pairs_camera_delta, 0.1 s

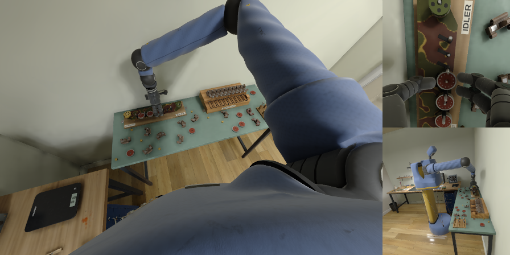R -225 -117 882, 0 54 84, 28 81 -51, 41, tips 0 -33 158, 15 30 159, -15 31 160. Base. Head -16 57. Camera 1533, 0 -54 -84

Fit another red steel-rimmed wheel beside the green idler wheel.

position x=+25 y=-11 z=-17 rotation rx=-0.1 ry=-0.1 rz=-1.1 grip=+6 thumb thumb_x=+0 thumb_y=-3 thumb_z=+0 index index_x=+0 index_y=+3 index_z=+0 middle middle_x=+0 middle_y=+3 middle_z=+0 | base forward=+0 left=+0 turn_left=+0.0
